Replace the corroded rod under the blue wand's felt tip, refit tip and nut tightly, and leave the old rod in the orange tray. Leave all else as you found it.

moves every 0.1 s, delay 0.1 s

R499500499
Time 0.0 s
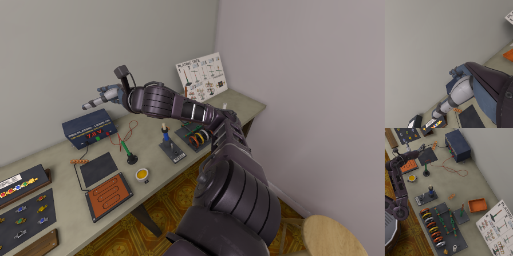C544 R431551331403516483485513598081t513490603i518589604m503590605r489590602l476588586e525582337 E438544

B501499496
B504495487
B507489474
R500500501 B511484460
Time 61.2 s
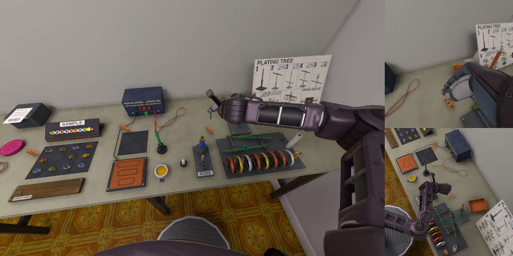C551 R515597352447578534558504581000t513532604i514545605m505537557r492535550l482534546e586554290 E507551

R509506520497519494500
R510505520497519493500
R513510523497517494500
R520513530497514495500
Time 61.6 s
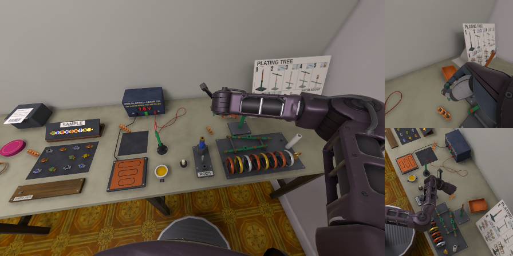C551 R520601362466584542579501562000t513532604i514545605m505537557r492535550l482534546e576552297 E507551

R527517535496511497500
R532519536496510497500
R536522535496509497500
R536523533496509497500e478490510
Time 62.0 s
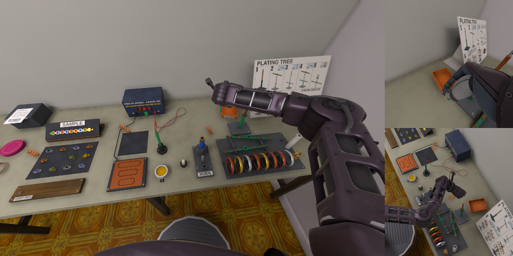C551 R532608376476588542587501549000t513532604i514545605m505537557r492535550l482534546e570556300 E507551

R535522530496508498500
R533517529497508498500t500505499i501496499
R526517522497506498500
R519512515498504498500m500500499l500500499
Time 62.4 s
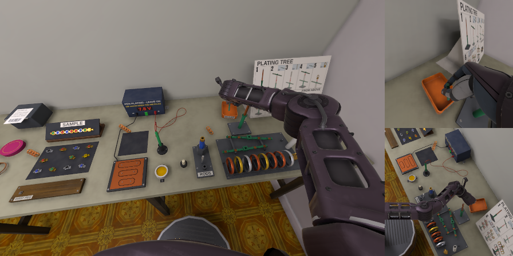C551 R546617387483591539592501539000t513532604i514545605m505537557r492535550l482534546e562556303 E507551

R511507508499502499500r500500499
Rt500503499
Ri500497499
Rm500500501r500500501l500500501
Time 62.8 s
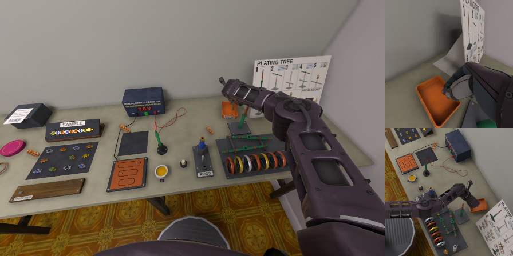C551 R550620391485591538593500536000t513533604i514544605m505537556r492535550l482534545e557561304 E507551

hold
Rt501503499
hold
R498500499
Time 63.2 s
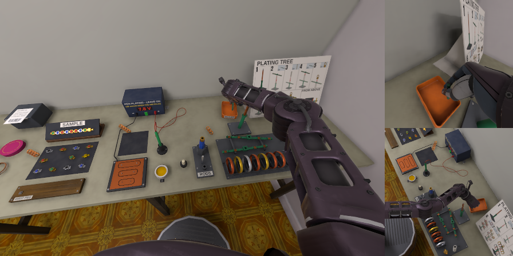C551 R550620391485591538593500536000t513533604i514545605m505537557r492535551l482534546e557561304 E507551

R497506499
R495512499
R495516498
R495516499
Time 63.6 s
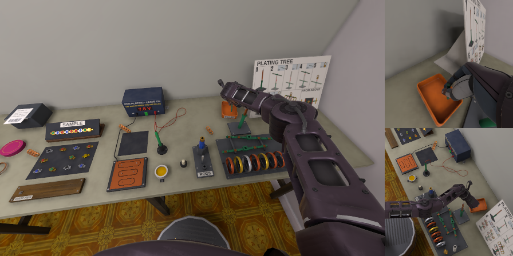C551 R549623391485591538593500536000t513533604i514545605m505537557r492535551l482534546e556562304 E507551

R496515502501500500500
R495513506502500500500
R495513508503500500500
R494514509503499501500t500502499
